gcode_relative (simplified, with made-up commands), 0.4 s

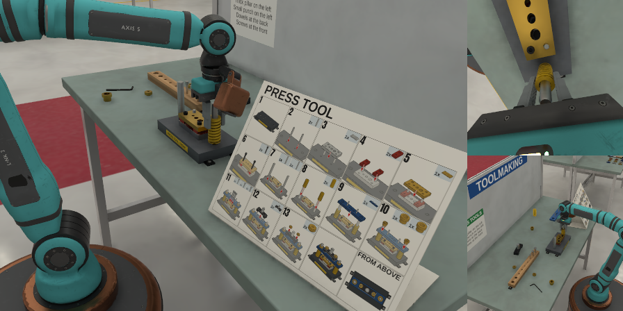R 372 -287 964, 0 0 -100, 92 -39 0, 33. Base. Camera -460 -871 1418, 74 47 -48, 54 -84 3

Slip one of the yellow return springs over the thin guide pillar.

G91 G1 X0.0 Y0.1 Z-2.2 A0.0 B0.0 C0.0 S22.6
